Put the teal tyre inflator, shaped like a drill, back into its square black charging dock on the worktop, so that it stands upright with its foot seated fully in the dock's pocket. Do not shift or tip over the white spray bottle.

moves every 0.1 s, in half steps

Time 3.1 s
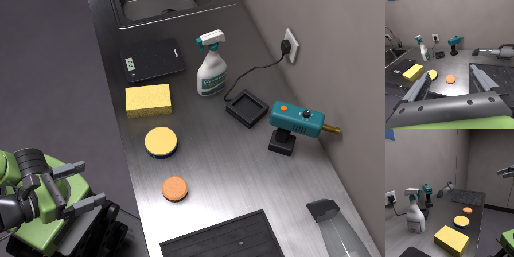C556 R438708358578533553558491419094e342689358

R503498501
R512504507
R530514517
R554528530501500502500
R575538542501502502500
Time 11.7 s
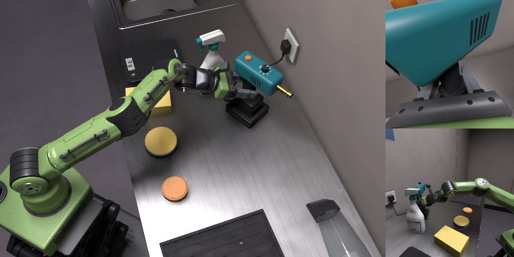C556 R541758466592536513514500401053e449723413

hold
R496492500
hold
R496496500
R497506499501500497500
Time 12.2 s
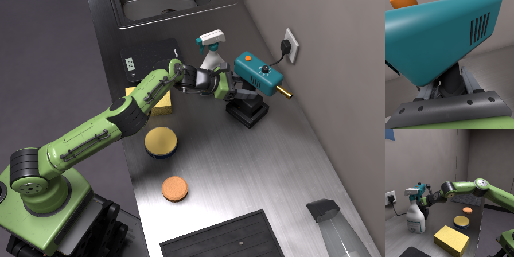C556 R540759466592537513514500401053e449723413

R496516500
R496522500
R495522498
R496520497
R496516497
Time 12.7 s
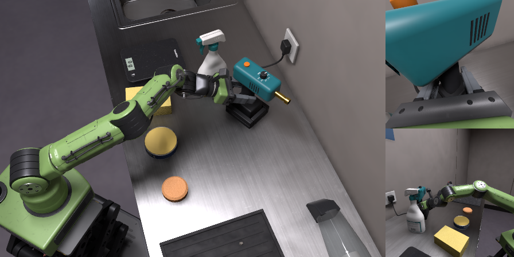C556 R540766466592537513514500401053e450726412

R497508499
R496500497499500498500
hold
hold
R499502498500500500540
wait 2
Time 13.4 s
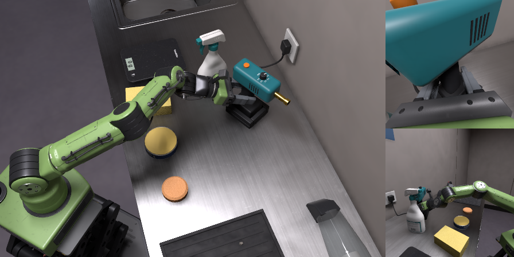C556 R540766466592536513514501401053e451727412

hold
hold
hold
hold
hold
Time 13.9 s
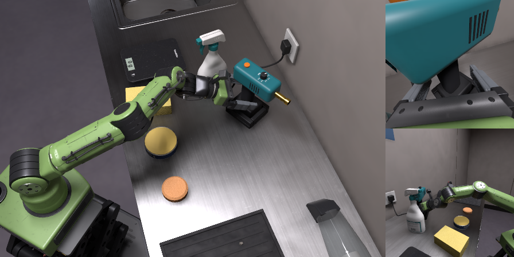C556 R540766466592536513514500401093e451728412

R495496498500498500500
R478488495500494500500
R455478490500486500500
R428468483500476500500
R411460476500470500500e491444398
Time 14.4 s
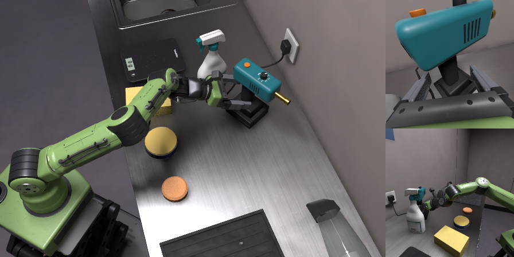C556 R532763465591536522523500403093e451721402

R407458476500466500500
R415464479500468500500
R435474484498474501500
R455484490498482501500
R476490496501490502500
